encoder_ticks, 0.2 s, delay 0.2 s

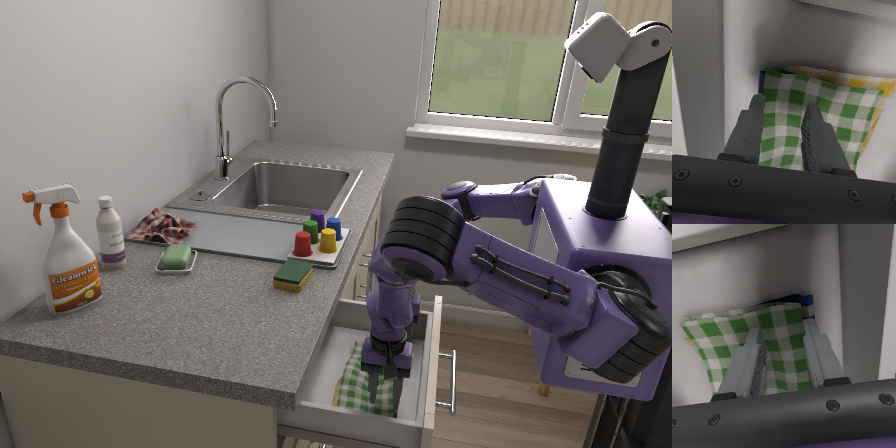R joints 62 49 95 121 35 104 131, 376 -135 802, -4 0 -100, -100 2 4, 36. L joints 118 9 40 113 -60 -47 4, 379 52 803, -3 0 -100, 100 -2 -3, 36. Torso joints 732. Base. Camera 327 903 1555, 18 -90 -41, -98 -21 4
2753,2601,3125,3426,2447,3234,3536,36,3386,2146,2504,3336,1371,1510,2095,36,732,0,0,2048

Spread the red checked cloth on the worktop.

2809,2607,3149,3446,2490,3292,3514,36,3437,2188,2543,3355,1446,1441,2070,36,731,0,0,2048
